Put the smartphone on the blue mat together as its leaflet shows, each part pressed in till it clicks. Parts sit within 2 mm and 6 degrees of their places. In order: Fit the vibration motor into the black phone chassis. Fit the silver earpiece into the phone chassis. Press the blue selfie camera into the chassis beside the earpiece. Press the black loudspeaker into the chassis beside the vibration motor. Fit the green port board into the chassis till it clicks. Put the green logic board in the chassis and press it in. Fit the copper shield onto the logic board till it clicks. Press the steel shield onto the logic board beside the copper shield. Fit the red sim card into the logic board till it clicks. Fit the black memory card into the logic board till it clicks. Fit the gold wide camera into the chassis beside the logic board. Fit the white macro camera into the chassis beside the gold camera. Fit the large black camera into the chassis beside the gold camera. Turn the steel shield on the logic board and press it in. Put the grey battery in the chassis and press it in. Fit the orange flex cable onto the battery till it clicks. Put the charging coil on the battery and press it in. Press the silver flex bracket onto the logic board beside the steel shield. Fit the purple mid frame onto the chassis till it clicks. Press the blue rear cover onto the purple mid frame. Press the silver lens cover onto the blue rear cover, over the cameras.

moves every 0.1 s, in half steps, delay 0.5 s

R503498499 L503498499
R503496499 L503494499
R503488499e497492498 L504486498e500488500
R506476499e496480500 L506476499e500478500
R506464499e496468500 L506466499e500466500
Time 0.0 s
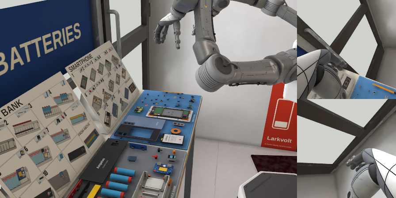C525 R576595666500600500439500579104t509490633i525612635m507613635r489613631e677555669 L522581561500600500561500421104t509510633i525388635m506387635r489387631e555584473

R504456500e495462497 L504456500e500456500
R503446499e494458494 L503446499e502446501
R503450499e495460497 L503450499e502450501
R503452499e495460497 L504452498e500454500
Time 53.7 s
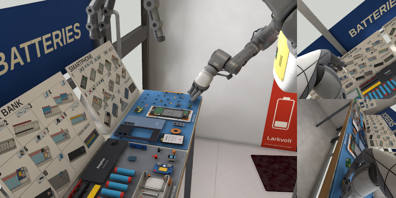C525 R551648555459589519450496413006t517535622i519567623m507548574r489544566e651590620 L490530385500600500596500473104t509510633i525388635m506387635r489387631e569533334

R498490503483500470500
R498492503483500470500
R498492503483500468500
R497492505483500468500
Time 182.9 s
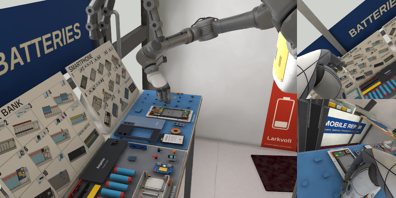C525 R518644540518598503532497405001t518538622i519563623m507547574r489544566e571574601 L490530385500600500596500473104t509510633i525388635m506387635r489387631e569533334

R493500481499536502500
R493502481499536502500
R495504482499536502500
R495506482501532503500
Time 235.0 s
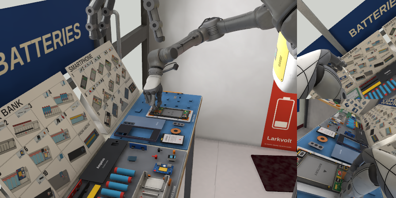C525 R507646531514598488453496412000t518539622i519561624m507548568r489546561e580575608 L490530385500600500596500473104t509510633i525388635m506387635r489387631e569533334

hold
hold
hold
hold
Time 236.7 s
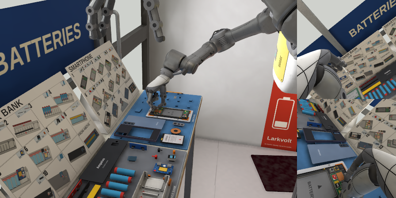C525 R508646531504598483408496460000t518539622i519561624m507548568r489547560e594590610 L490530385500600500596500473104t509510633i525388635m506387635r489387631e569533334

R503502499500534500500
R503502499500534500500
R504500500502534501500
R504500500502536501500e496528466
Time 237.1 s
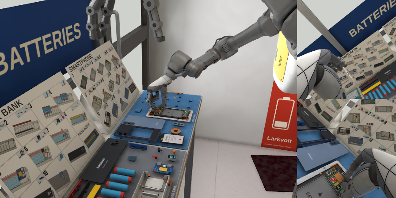C525 R508646531500598482401497485000t518540622i520561624m507548568r489547560e598599606 L490530385500600500596500473104t509510633i525388635m506387635r489387631e569533334

R503502499500536500500
R503502499501536498500
R503500499501532498500
R502500501502520501500
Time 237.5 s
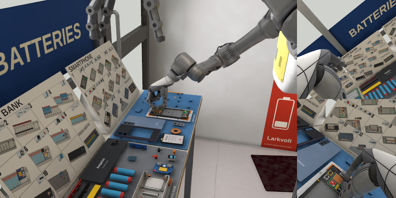C525 R507646531495598483401497510000t518540623i520561624m507548568r489547560e599607600 L490530385500600500596500473104t509510633i525388635m506387635r489387631e569533334

R502500501502508501500
hold
hold
hold
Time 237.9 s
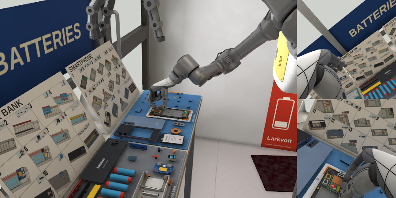C525 R508646531491598485406497534000t518540622i520561624m507548568r489547560e599613593 L490530385500600500596500473104t509510633i525388635m506387635r489387631e569533334

Rt502507497
Rt501505498i500495497
R502498501t500502499i500498499
Rt500499500i500501500
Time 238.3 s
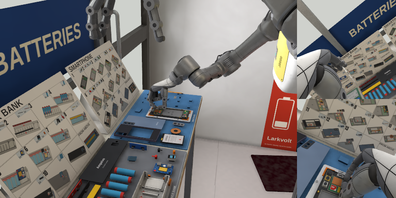C525 R507646531490598486408496540000t518540623i520561624m507548568r489547560e598615590 L490530385500600500596500473104t509510633i525388635m506387635r489387631e569533334

hold
Rt500499500i500502500
Rt500497500i500503500m500499504r500499503
Ri499504500m500499507r500499505
Rm500498508r500499506
Ri499501500m499500507r500499506
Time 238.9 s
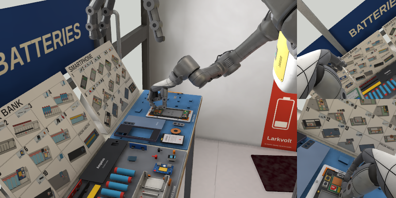C525 R507646531490598486408496540000t518539622i519561624m507548568r489547560e598615589 L490530385500600500596500473104t509510633i525388635m506387635r489387631e569533334

R503496502m499500505r500499505
R503494502r500498505
R502490501m500500502
R503486502m500501502
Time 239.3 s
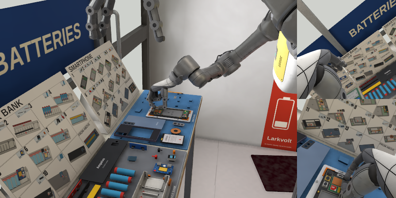C525 R507646531490598486408496540003t517537622i519564624m507547571r489546562e598615589 L490530385500600500596500473104t509510633i525388635m506387635r489387631e569533334

R506482509
R510482518
R510486521
R510492518
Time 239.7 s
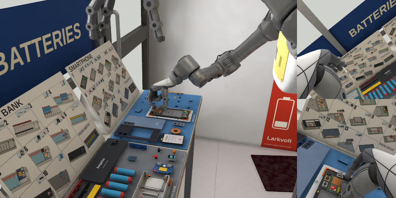C525 R508646531490598486408496540004t517536622i518566624m506546578r489544569e598615590 L490530385500600500596500473104t509510633i525388635m506387635r489387631e569533334

hold
hold
R502498501
hold
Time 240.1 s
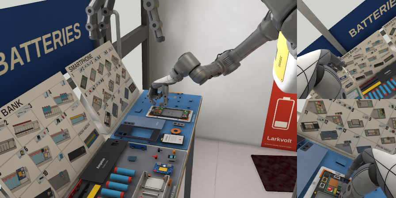C525 R508642533490598486408496540004t517536622i518566624m507547580r489543571e599614592 L490530385500600500596500473104t509510633i525388635m506387635r489387631e569533334

hold
hold
R503498502
hold
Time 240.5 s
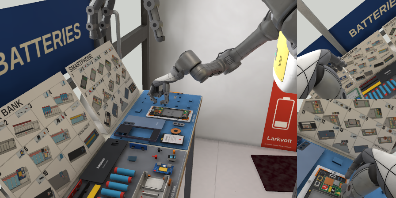C525 R509642535490598486408496540004t517536622i518566624m507547580r489543571e600613593 L490530385500600500596500473104t509510633i525388635m506387635r489387631e569533334

hold
R499502494t500502500i500497500
R495506485t501505500i501494500e485500490
R494512480
R495514482t501505500i501494499
R497512491498500499500t501505500i500494499
R499510497t501505500
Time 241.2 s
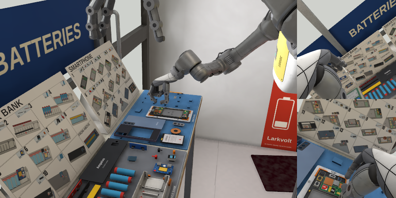C525 R509641535490598486408496540004t517536622i518566624m507547580r489543571e600613593 L490530385500600500596500473104t509510633i525388635m506387635r489387631e569533334

R503508499t500503499i500497499m500500499
R504506500t501504498i501495498m500500497r500500497
R502506501i501496498m500500496
R502508501t500503499r500500497
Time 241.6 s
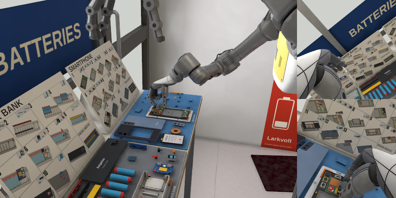C525 R508644531490599486408496540000t518541622i519560624m507547580r489543571e598614590 L490530385500600500596500473104t509510633i525388635m506387635r489387631e569533334

R503510502t500503499m500500497r500501497
R503512502t500504499i500496499m500500497
R503514502m500500497r500501497
R503518502m500500497
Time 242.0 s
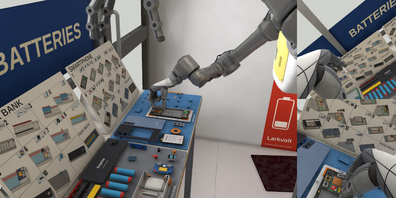C525 R508646530491598485408497540000t519544622i519557624m507547579r489543571e598615590 L490530385500600500596500473104t509510633i525388635m506387635r489387631e569533334

R504516500r500501498
hold
hold
R504510500t500503500i500498500
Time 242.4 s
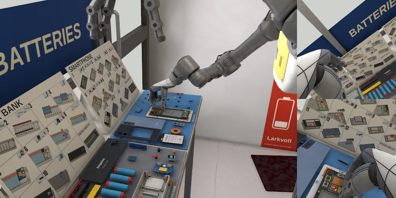C525 R507646531490598485408497540000t519544622i520556623m507547575r489544566e598615589 L490530385500600500596500473104t509510633i525388635m506387635r489387631e569533334

R504504500t500499500i500502500m500500502r500499503
R504496500t499494501i499507501m500500506r500499506
R504488498500498500500t499492501i499509501m500500505r500498507
R506480487502488501500i499507501m500501504
R510476473503476499500m500500502
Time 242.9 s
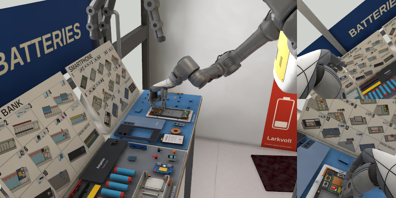C525 R507647531490598485408497540000t519544622i520556623m507547572r489545564e598615589 L490530385500600500596500473104t509510633i525388635m506387635r489387631e569533334

R511478464501468498500m500500502e481476514
R512482463501466498500e480476516
R513484461501466498500m500500502e481478511
R512484463501466498500e480480509
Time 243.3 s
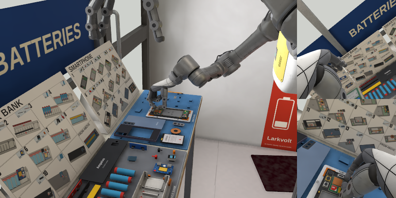C525 R507645530491598485408497539001t518538622i519563624m507547577r489543570e598615589 L490530385500600500596500473104t509510633i525388635m506387635r489387631e569533334

R512484463500466500500e478478508
R513484461500466500500
R512484460501466498500
R511486464501470498500
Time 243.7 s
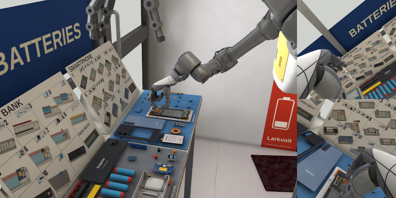C525 R510641522495599486401497517004t517536623i519565624m507547579r489543571e595611592 L490530385500600500596500473104t509510633i525388635m506387635r489387631e569533334

R507490478498480499500
hold
hold
R503498502
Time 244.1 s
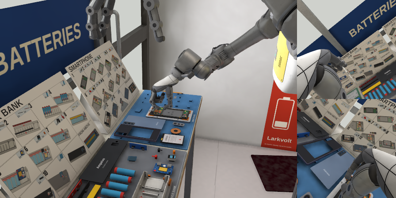C525 R512638514499599486400498492004t517536623i519565624m507547580r489543571e591607594 L490530385500600500596500473104t509510633i525388635m506387635r489387631e569533334

hold
Rt499497503i499505504m499500504
Rt496484510i499519511m499504523
Rt493467512i502535512m497528546
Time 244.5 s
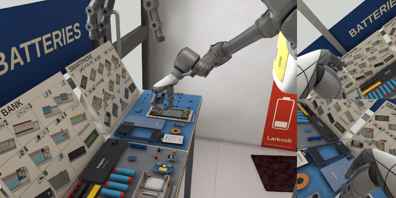C525 R513637510501599486402499480004t517536623i519565624m507547580r489543571e587604594 L490530385500600500596500473104t509510633i525388635m506387635r489387631e569533334

Rt493460507i504538506m499553548
Rt495468500i507527500m499559530
Ri506513498m503537509
Rm502519501
Rt500498500
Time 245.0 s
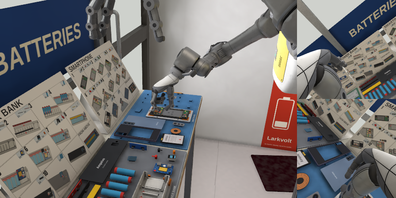C525 R513637510501599486402499480011t516532627i518572629m507547587r489543571e588604594 L490530385500600500596500473104t509510633i525388635m506387635r489387631e569533334

hold
R503498499500498500500t501506501i500497501m500498500
R506500487502490501500t501509501i500493501m500493500
R509500475502478501500t502511501i500490501m500490500
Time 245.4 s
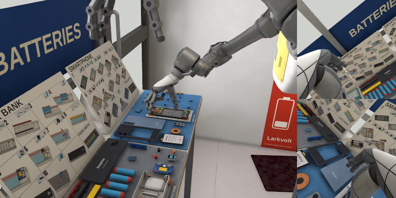C525 R513637510501599486402499480100t509492633i524611635m505606635r489543571e588604594 L490530385500600500596500473104t509510633i525388635m506387635r489387631e569533334

R511500464502470501500t502510500i500489500m500489500
R513500461503466499500t502510500i500491499m500489500
R513500458501464498500t501504500i500491500m500489500
R514500457500462500500t501504500i500497500m500495500
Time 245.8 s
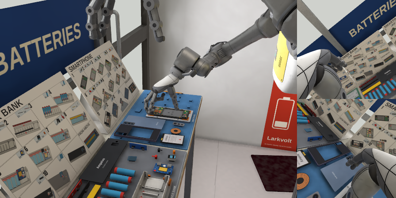C525 R513637510502599486402499480104t509491633i526612635m506612636r489543571e587604594 L490530385500600500596500473104t509510633i525388635m506387635r489387631e569533334

R514500457502462501500t501503500i500496500m500496500
R514500457502464501500t500504500i500499500m500500499r500501499
R514500457500464500500t500499500i500501500m500499500r500501500
R513500458500464500500t500499500i500501500e462468485
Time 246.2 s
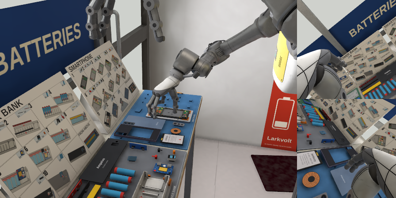C525 R515638503504599489408499461078t511505634i525598636m506599636r489543571e583602593 L490530385500600500596500473104t509510633i525388635m506387635r489387631e569533334

R514500459502464501500t500504500i500497500m500497500r500500499
R515498458502464501500t500501500i500500499m500499500r500499500
R515500458502464501500i500501500
R514500457502464501500t500499500i501500500r500500501
